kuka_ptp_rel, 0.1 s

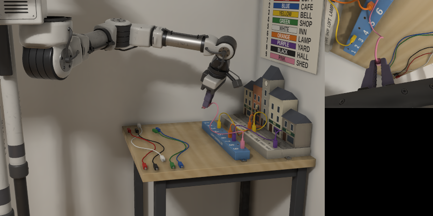R joints -60 97 98 86 -80 -99 14, 759 261 151, -14 39 -91, -64 -74 -22, 11. Torso joints 678. Base. Camera 318 -1146 517, 19 95 -25, 98 -19 0

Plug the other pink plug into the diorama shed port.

PTP_REL {A1 0.66, A2 -0.28, A3 -2.53, A4 -0.33, A5 -0.67, A6 0.75, A7 -3.13}
GRIP(0.0)
